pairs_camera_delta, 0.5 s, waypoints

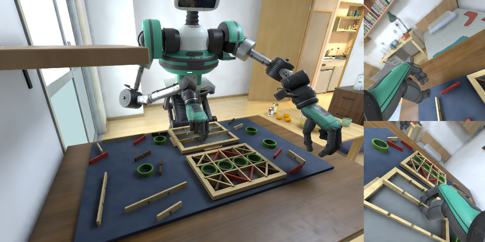R 78 65 732, 3 94 34, 31 32 -90, 0, tips 15 42 123, 26 55 125, 6 56 125, -11 43 56, -22 42 51. L 410 88 544, 4 94 33, -51 -26 82, 19, tips 15 -30 124, 23 -63 125, 6 -64 125, -10 -40 66, -21 -39 59. Base. Camera 384, -1 -92 -40

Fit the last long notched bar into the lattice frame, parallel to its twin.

R: position x=+0 y=-2 z=-2 rotation rx=+0.8 ry=-0.3 rz=+0.6 grip=+3 thumb thumb_x=+0 thumb_y=-2 thumb_z=+0 index index_x=+0 index_y=+3 index_z=+0 middle middle_x=+0 middle_y=+2 middle_z=+0 ring ring_x=+0 ring_y=+0 ring_z=+0 little little_x=+0 little_y=+0 little_z=+0 | L: position x=+0 y=+1 z=-1 rotation rx=+0.1 ry=+0.0 rz=+0.0 grip=+1 thumb thumb_x=+0 thumb_y=+0 thumb_z=+0 index index_x=+1 index_y=-1 index_z=+0 middle middle_x=+0 middle_y=+0 middle_z=+0 ring ring_x=+0 ring_y=+0 ring_z=+0 little little_x=+0 little_y=+0 little_z=+0
